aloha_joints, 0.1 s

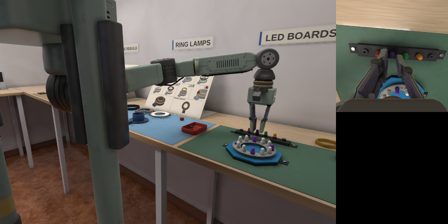R joints 6 94 84 82 87 97 111, 624 -428 866, 0 0 -100, -33 -94 0, 17. Torso joints 618. Base. Camera -129 -317 1096, 92 30 -25, 31 -95 0
[0.105, 1.646, 1.462, 1.430, 1.511, 1.690, 1.938, 0.14, 0.618, 0.000, 0.000, 0.000]

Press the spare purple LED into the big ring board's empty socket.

[0.104, 1.640, 1.467, 1.432, 1.516, 1.684, 1.938, 0.00, 0.618, 0.000, 0.000, 0.000]
